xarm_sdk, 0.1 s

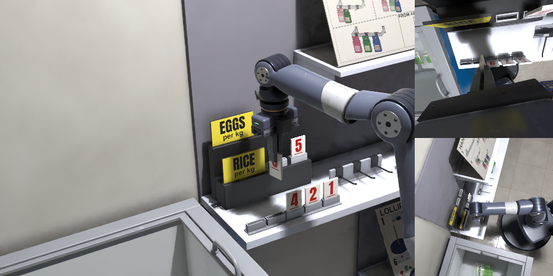R 493 -154 170, 0 0 -100, -46 -89 0, 5. Base. Camera -35 1196 914, 42 -80 -43, -90 -44 -7
arm.set_servo_cartesian([493.0, -153.6, 170.3, -179.8, 0.1, -27.4])
arm.set_gripper_position(37)
base.move(0.0, 0.0, 0.0)

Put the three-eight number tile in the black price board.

arm.set_servo_cartesian([489.3, -181.0, 169.9, -179.8, 0.2, -3.9])
arm.set_gripper_position(0)
base.move(0.1, -0.1, 0.0)
